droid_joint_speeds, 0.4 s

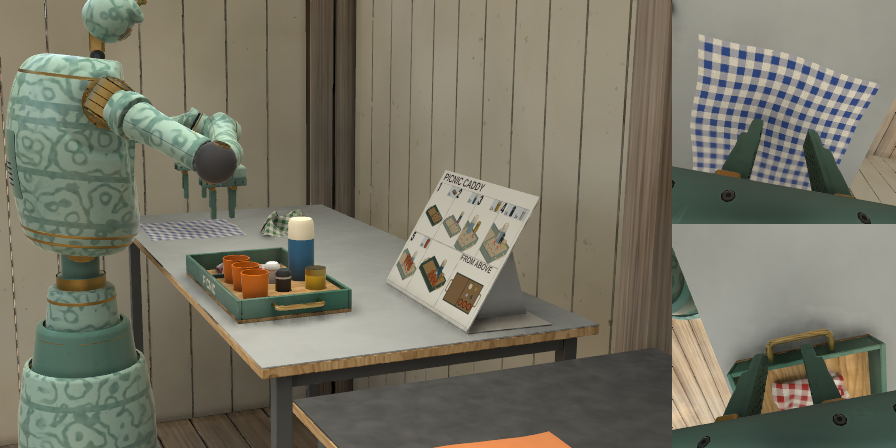R joints 62 52 -68 135 112 -120 28, 333 -184 138, 0 6 -100, 100 2 0, 36. L joints 49 57 -53 128 111 -124 14, 365 254 121, -1 -1 -100, -100 -1 1, 42. Torso joints 340. Base. Camera -257 -2447 556, 36 91 -19, 93 -37 0

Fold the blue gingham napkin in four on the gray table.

[0.20, -0.72, -0.26, -0.35, -0.08, -0.03, 0.37, 0.65, -0.28, 0.39, 0.30, -0.08, -0.10, 0.37, -0.61, 0.62, 0.000, 0.000, 0.000, 0.000]
